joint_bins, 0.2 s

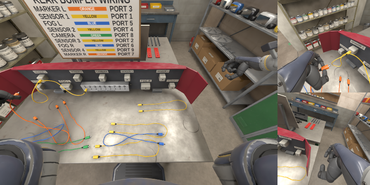R joints 77 71 -46 84 78 -90 12, 487 -437 1101, 6 37 -93, 99 -16 0, 14, tips 17 26 106, 17 68 107, 6 43 74, -10 41 65, -21 40 59. L joints 106 86 -84 97 -125 65 -94, 391 619 1034, 41 -6 -91, -14 -99 0, 3, tips 18 -34 107, 19 -57 108, 6 -46 61, -10 -44 55, -22 -42 50. Torso joints 585. Base. Head 0 52. Camera 107 0 1440, 61 0 -79, 0 -100 0

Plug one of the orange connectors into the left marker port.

128 128 128 128 128 128 128 40 128 128 128 128 128 128 128 128 128 128 128 128 128 128 128 126 88 182 132 121 161 76 0 128 128 127 128 128 128 128 128 129 128 128 128 129 128 129 127 128 128 128 128 128
